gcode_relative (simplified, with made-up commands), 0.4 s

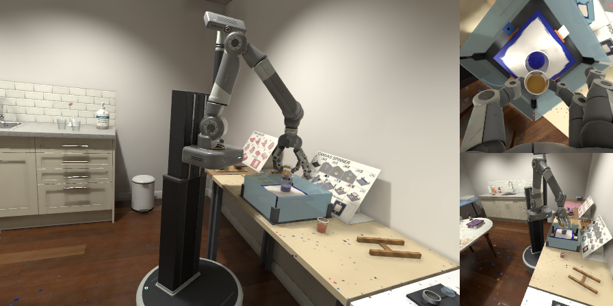R 398 172 216, 0 14 -99, 98 17 3, 35, tips 0 -31 175, 30 100 174, 0 28 178, -30 94 176. Base. Camera 797 -1028 516, -51 83 -20, 84 54 10

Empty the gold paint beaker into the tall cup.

G91 G1 X-0.7 Y5.1 Z-5.3 A-14.8 B-2.6 C0.5 S20.0
